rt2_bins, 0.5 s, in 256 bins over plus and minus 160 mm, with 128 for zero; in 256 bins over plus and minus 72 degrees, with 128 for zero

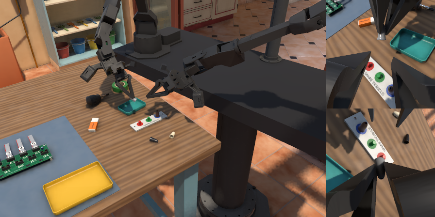R 423 -158 84, 4 63 -78, 46 68 57, 10. L 384 -102 90, 59 -57 -57, -81 -44 -39, 27. Camera 898 479 575, -57 -59 -57, -70 71 -4

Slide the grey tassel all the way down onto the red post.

0 134 145 125 93 89 189 255 113 188 146 140 127 136 152
